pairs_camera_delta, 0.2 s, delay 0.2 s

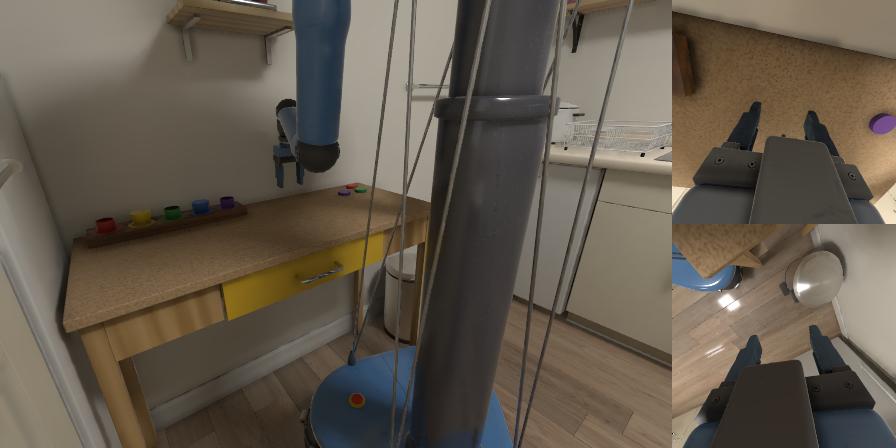R 410 -158 1122, -2 90 44, -30 -43 85, 70. L -153 -140 1052, -4 90 43, 81 -22 54, 63. Base. Camera 1078, -2 -93 -36

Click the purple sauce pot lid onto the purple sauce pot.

R: position x=+0 y=+0 z=+0 | L: position x=+75 y=-14 z=+45 rotation rx=-0.3 ry=+0.2 rz=-0.6
